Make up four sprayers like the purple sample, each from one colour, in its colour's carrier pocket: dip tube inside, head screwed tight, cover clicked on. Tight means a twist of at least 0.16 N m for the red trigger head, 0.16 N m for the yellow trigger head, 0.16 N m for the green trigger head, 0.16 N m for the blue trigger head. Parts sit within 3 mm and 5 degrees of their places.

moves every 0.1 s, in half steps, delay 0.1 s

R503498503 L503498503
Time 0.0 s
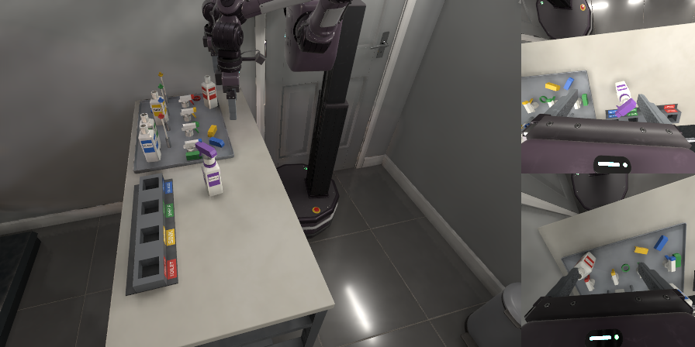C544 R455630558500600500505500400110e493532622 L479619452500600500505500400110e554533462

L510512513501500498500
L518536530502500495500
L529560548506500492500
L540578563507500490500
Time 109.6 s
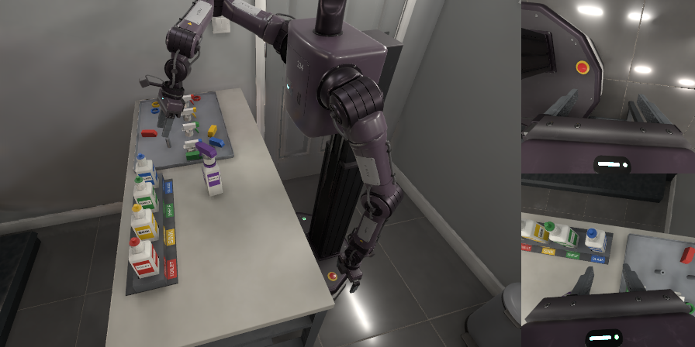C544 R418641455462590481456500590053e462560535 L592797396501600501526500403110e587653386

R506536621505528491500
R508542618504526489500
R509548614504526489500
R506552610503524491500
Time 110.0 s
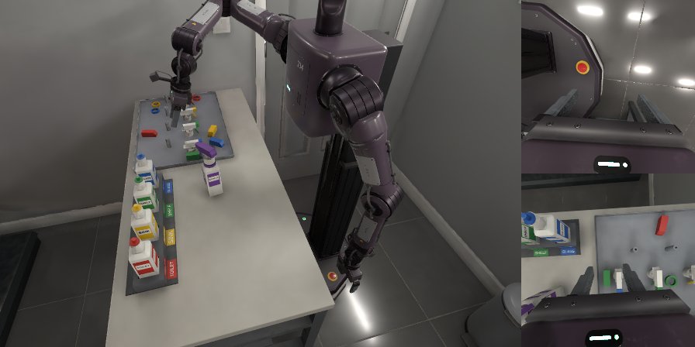C544 R420651484467594492478500598053e471566555 L592797396501600501526500403110e587653386

R508554610503522491500
R508554610503520493500
R508552608501518494500
R508552608501516494500
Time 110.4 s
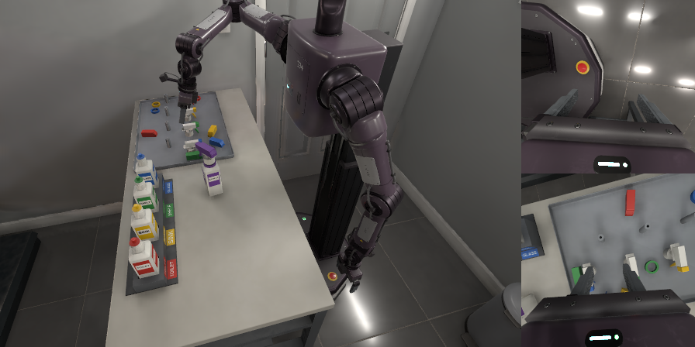C544 R421662506471596497492500600053e479573565 L592797396501600501526500403110e587653386

R506554608501514496500
R507556604501512496500
R507554590502510498500
R506552570502508498500
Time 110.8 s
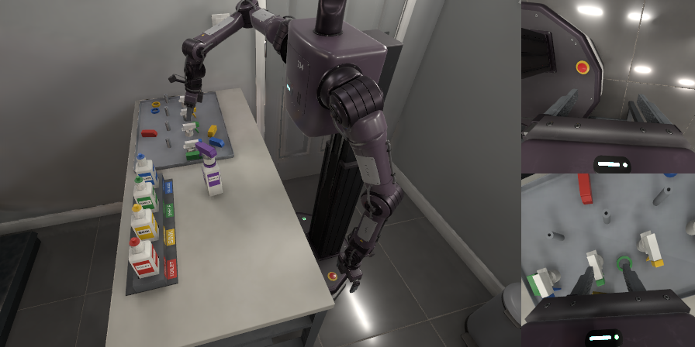C544 R423674530475597500502500600053e491582575 L592797396501600500526500403110e587653386

R505546542
R503536518500502500500
R503518506
hold
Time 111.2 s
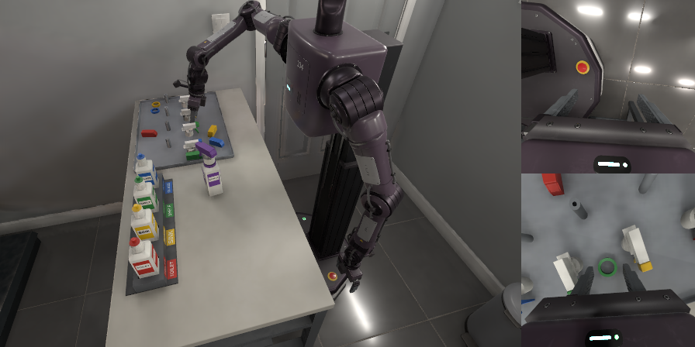C544 R424684538476597501505500600053e494585577 L592797396501600500526500403110e587653386

hold
R502498498
R502500498
R502510498500502500500
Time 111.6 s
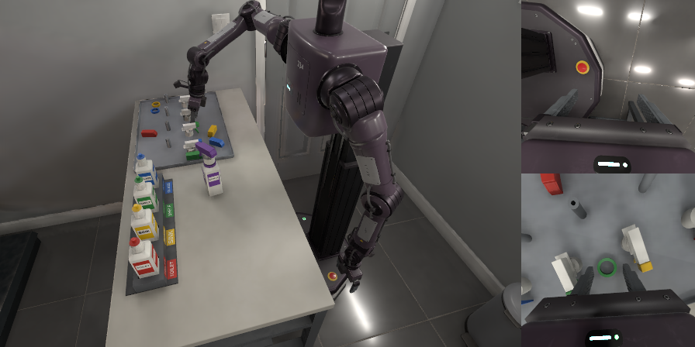C544 R424684538475597501505500600053e494585577 L592797396501600500526500403110e587653386

R503518495
R503522495
R504522497e498508498
R502516500e500512500
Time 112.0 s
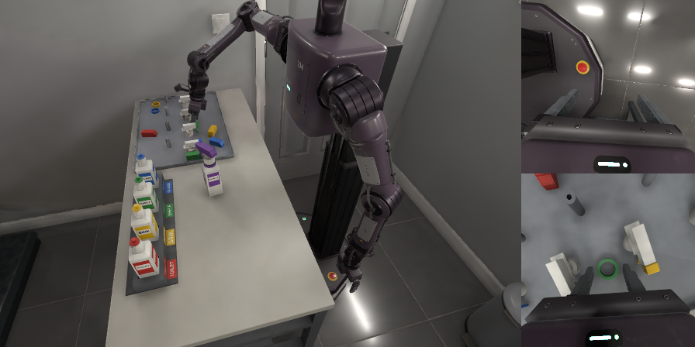C544 R424690537476597501506500600053e492586576 L592797396501600501526500403110e587653386

R502508500
hold
R502498498
R502498500500500502460
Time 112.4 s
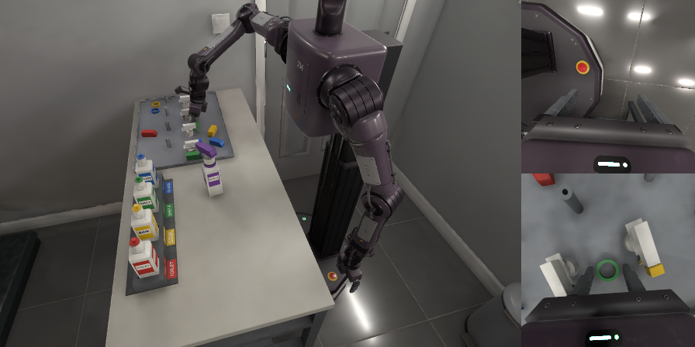C544 R424691538476597502506500600053e492587576 L592797396501600500526500403110e587653385

R502498500500500500460
R504498499500500500460
R502498498500500500460
R502498498500500500490
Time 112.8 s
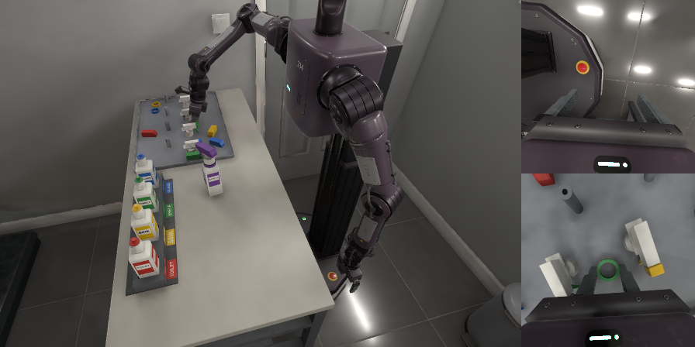C544 R424691538475597502506500600041e492587576 L592797396501600500526500403110e587653385

R502498498500500500490
R502498500500500500490
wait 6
R502498498
R503498495
R503498495
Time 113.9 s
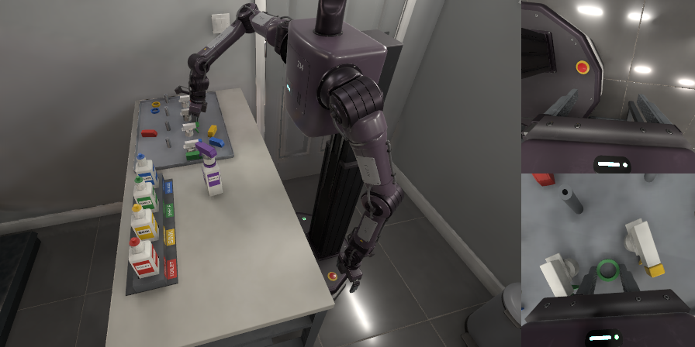C544 R424691537476597501506500600041e492587576 L592797396501600500526500403110e587653385

hold
hold
hold
R502472498
R503442491500498500500
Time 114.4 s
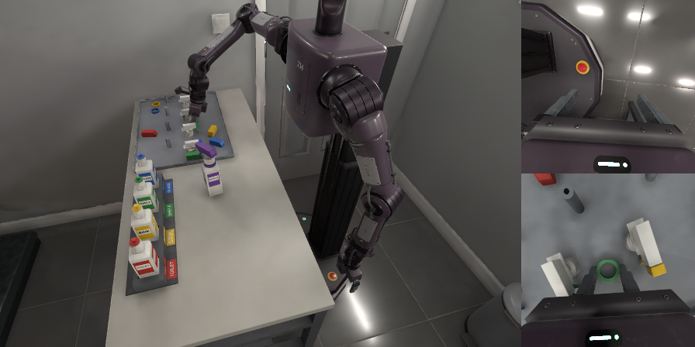C544 R424690537476597501506500600041e492587576 L592797396501600500526500403110e587653385

R500422478500496500500
R499414460500496500500
R495416432502494500500
R491424410502492498500
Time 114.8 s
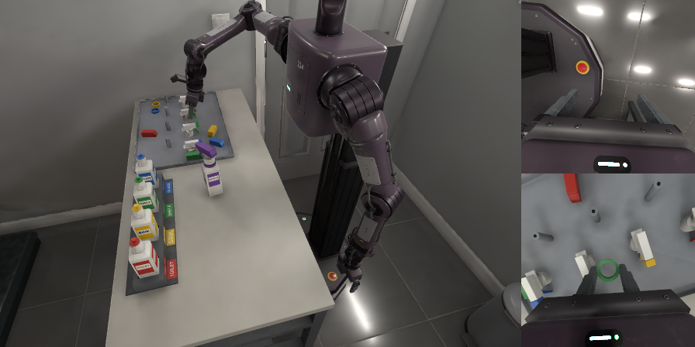C544 R423673531475597500503500600041e494585577 L592797396501600500526500403110e587653385

R491430396500490498500
R492434390500488500500e435462448
R492436390500488500500e433458438
R491436388500486500500e437448429
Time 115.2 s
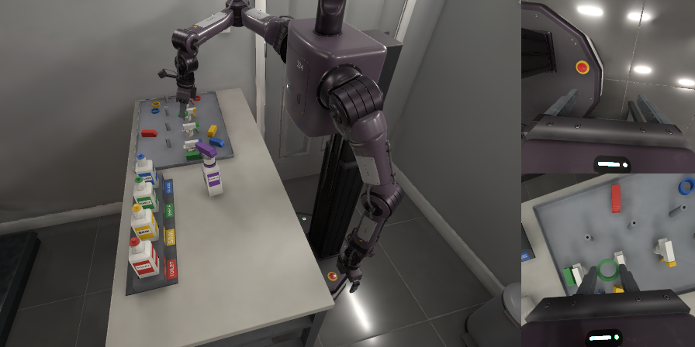C544 R420658508476597499495500600041e481578568 L592797396501600500526500403110e587653386

R491440386500484500500e444440422
R491442384500482500500e453432415
R491450384500482500500e462430405
R490458382500482500500e465448402
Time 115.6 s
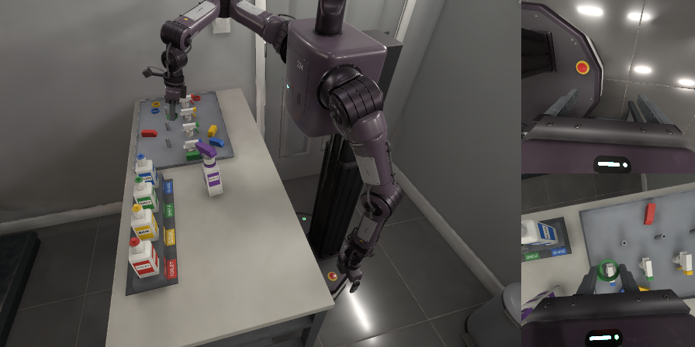C544 R417644479476597496481500598041e466561545 L592797396501600501526500403110e587653386

R490466380498484500500e469468400
R489472376498484500500
R489480376498484502500
R489488376500486502500
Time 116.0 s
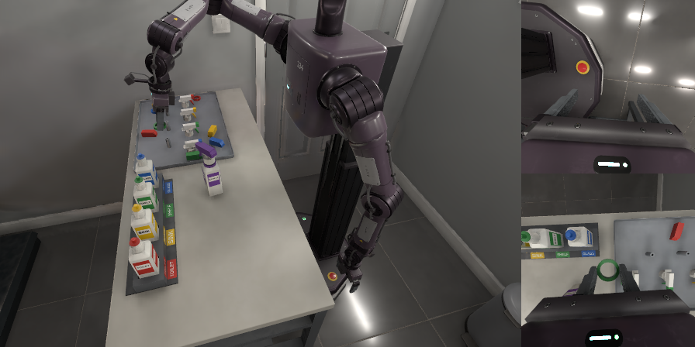C544 R414638455477597493470500595041e461556528 L592797396501600501526500403110e587653386

R489494376500488500500
R489496374498488500500
R490500378498490502500
R491502384498492502500
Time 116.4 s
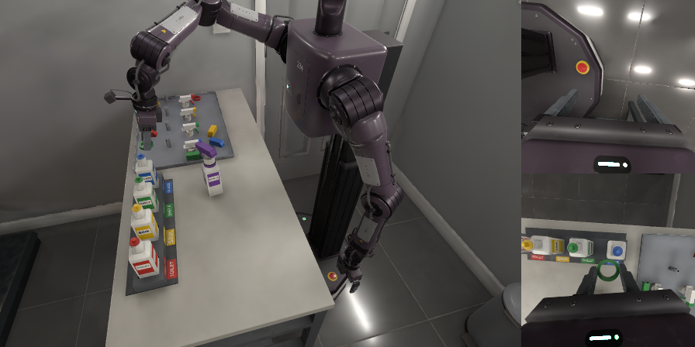C544 R410637426478597491461500592041e458557502 L592797396501600501526500403110e587653386

R491512400
R493524424500496500500
R495532458
R498534488498498502500
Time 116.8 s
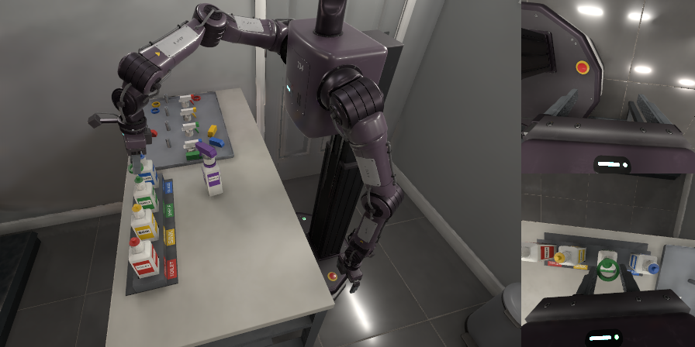C544 R408642405479597490457500590041e465566474 L592797396501600501526501403110e587653386

R498522502
hold
hold
hold
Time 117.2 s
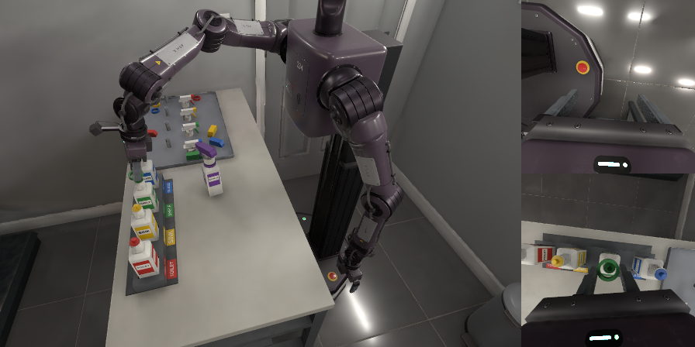C544 R408645405478597489457500590041e464567474 L592797396501600501526500403110e587653386

hold
hold
R501498508
R500500510
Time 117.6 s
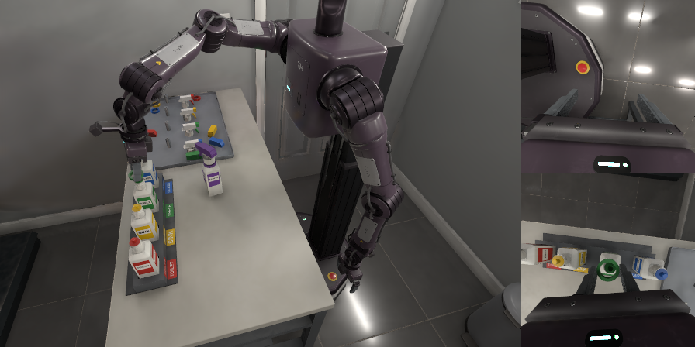C544 R408645405478597490457500590041e464567474 L592797396501600501526500403110e587653386

hold
R503498504
hold
hold
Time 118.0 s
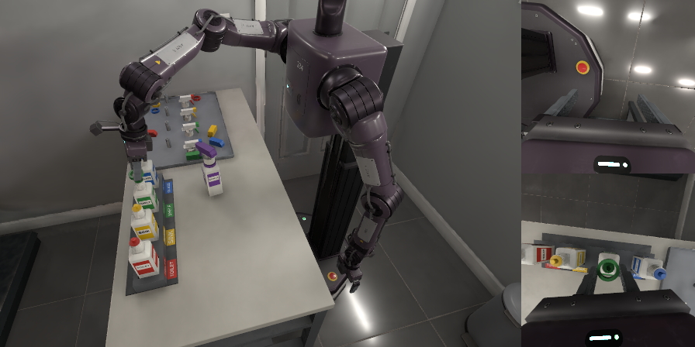C544 R408645405478597489457500590041e464567475 L592797396501600501526500403110e587653386

R503506504
R503514504
R502518502
R500516502
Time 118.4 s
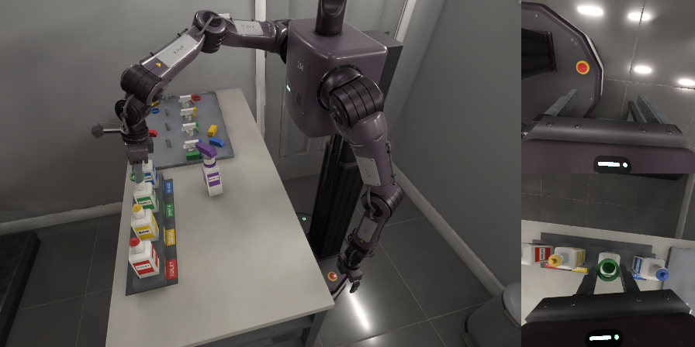C544 R408648405478597489457500590041e463568475 L592797396501600501526500403110e587653386

R503516504
R503516504
R503516504
R501518504
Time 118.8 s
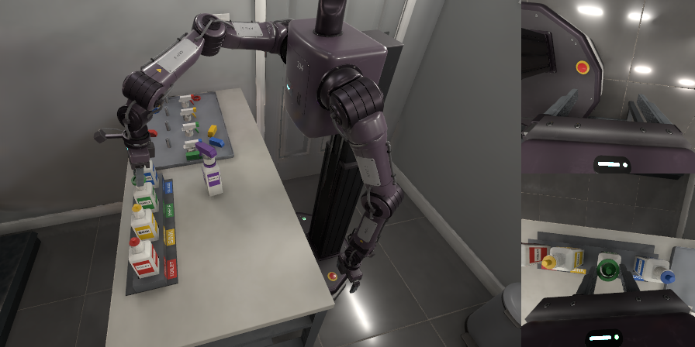C544 R408652405478597490457500590041e463571475 L592797396501600501526500403110e587653386

R501520504
R503518504
R503516504
R502514502
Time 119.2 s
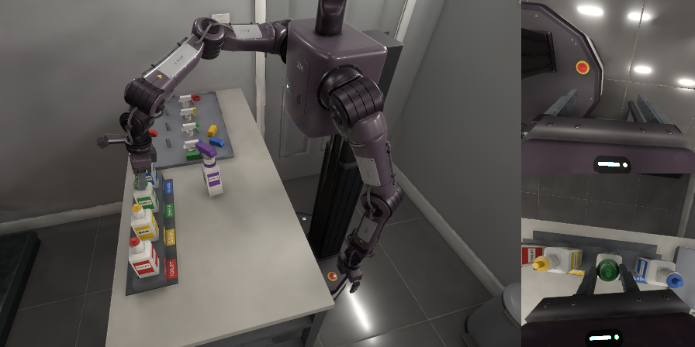C544 R408657405478597490457500590041e462573475 L592797396501600501526500403110e587653386

R502506502
hold
hold
R501498504500500500514
R501498504500500500512
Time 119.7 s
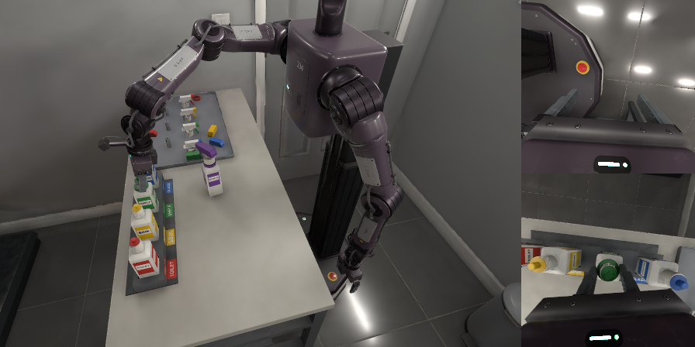C544 R408658405478597490457500590041e462574474 L592797396501600501526500403110e587653386

hold
hold
hold
hold
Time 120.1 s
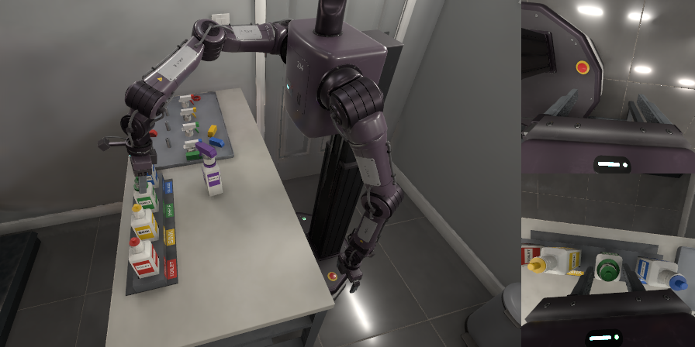C544 R408658405478597490457500590053e462574474 L592797396501600501526500403110e587653386

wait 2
R502472502
R503444504500500500504
R502426514500504500500e507456507
R502422524500508500500
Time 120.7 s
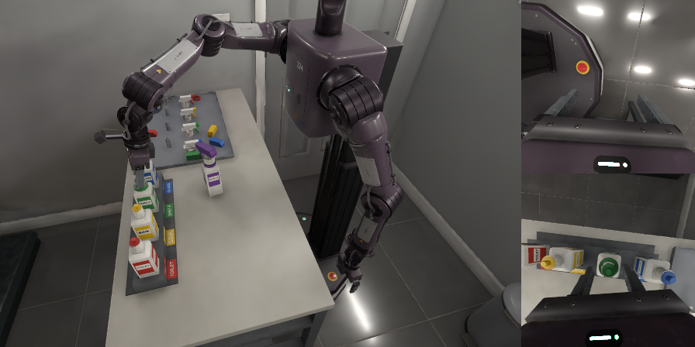C544 R408650405478597490457500590053e463570475 L592797396501600501526500403110e587653386

R501438544500510500500
R503464566500512500500
R501488593500516500500
R502506611500518500500
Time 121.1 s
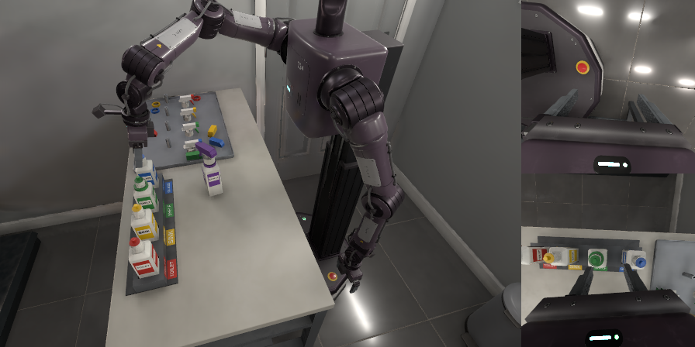C544 R408639417477597492465500594057e461561484 L592797396501600501526500403110e587653386

R504516621500522500500
R505522625500526500500
R505524625500530500500e497502600
R505524625500532500500e506498594
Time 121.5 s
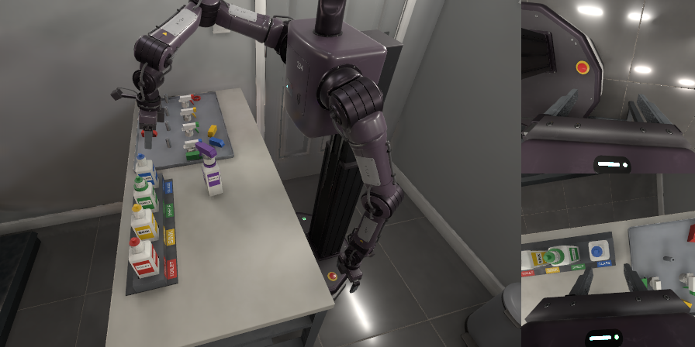C544 R409644447475597497487500599057e457560515 L592797396501600501526500403110e587653386

R505520625500536500500e514490585
R505522627500540500500e518496580
R505522627500544502500
R505524627502546502500
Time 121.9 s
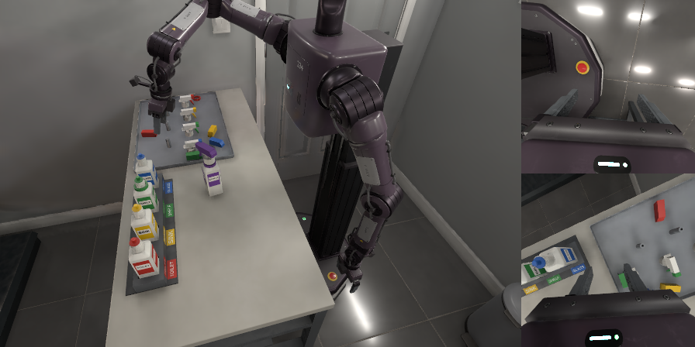C544 R410648472474597503513501599057e460559530 L592797396501600501526500403110e587653386

R505522627502548502500
R505522627502550502500
R505522625502548502500e531516562
R507522625502548502500e532518557
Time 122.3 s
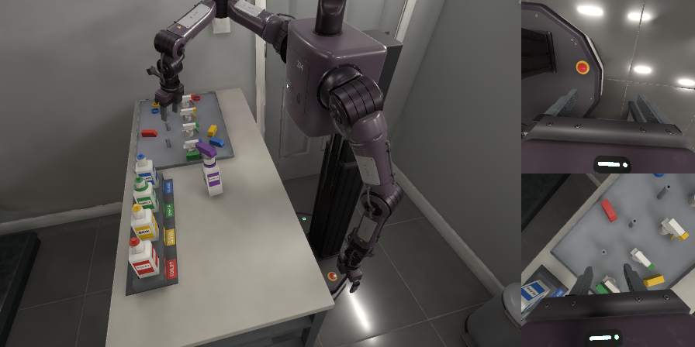C544 R412654500476596513548500588057e466564547 L592797396501600501526500403110e587653386

R507520625502548502500e534524557
R507522625502546502500e535524553
R507524625502542502500e537526549
R507522625502540502500e538530546
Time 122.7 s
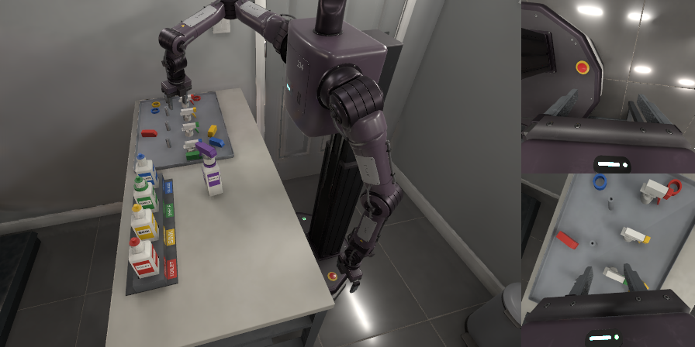C544 R413659528481596522576500565057e474569560 L592797396501600501526500403110e587653386

R506520623502536502500e537528540
R506520623502532502500e536522534
R506522623502528502500
R508522620502526502500
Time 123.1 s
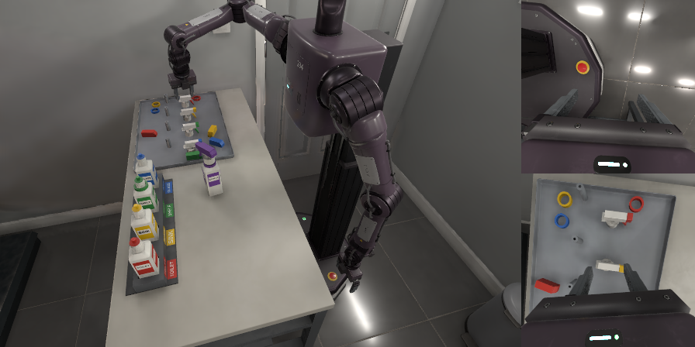C544 R414664556487595527591500542057e483575570 L592797396501600500526500403110e587653386

R506522621502522502500
R506520619502520500500e521526517
R507524614502516500500
R506532607502512502500
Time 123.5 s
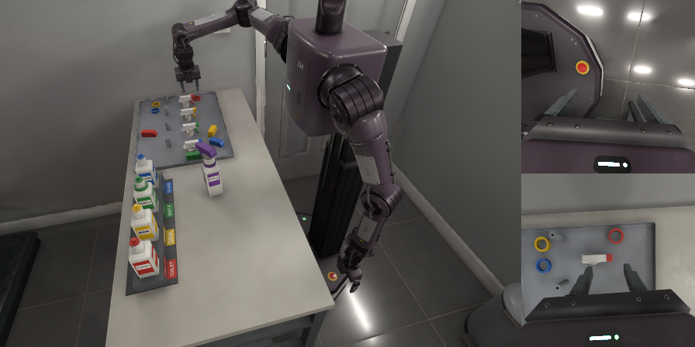C544 R416670583493595529597500526057e489581574 L592797396501600500526500403110e587653386

R504540584502508502500
R504548560
R501548530e489520496
R502540510 Le502500498
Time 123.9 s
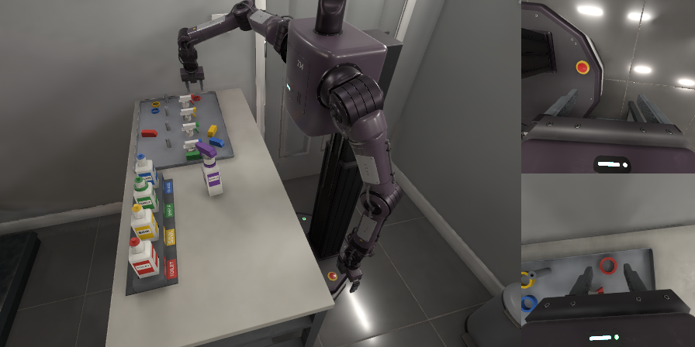C544 R417680601494595531598499521057e489584574 L592797396501600501526500403110e586653386

R502522500
R502504498
hold
hold
